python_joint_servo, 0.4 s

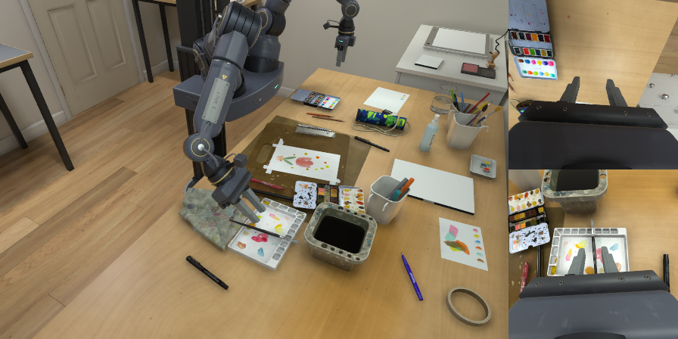R joints 29 50 -51 84 -88 -61 -126, 461 -597 817, 69 8 -71, 11 -99 0, 30. L joints -10 20 -41 118 -8 37 -22, 348 364 872, 0 0 -100, -2 100 0, 50. Torso joints 487. Base. Camera 745 -1110 1438, -39 67 -63, 87 50 1
right.servo_j([0.502, 0.878, -0.884, 1.466, -1.527, -1.064, -2.195])
right.gripper.move(0.030)
left.servo_j([-0.177, 0.344, -0.724, 2.061, -0.133, 0.653, -0.383])
left.gripper.move(0.050)
torso.move(0.487)
base.move(0.000, 0.000, 0.000)

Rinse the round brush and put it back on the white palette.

right.servo_j([0.484, 0.789, -0.928, 1.515, -1.598, -1.103, -2.175])
left.servo_j([-0.177, 0.344, -0.724, 2.060, -0.132, 0.654, -0.384])
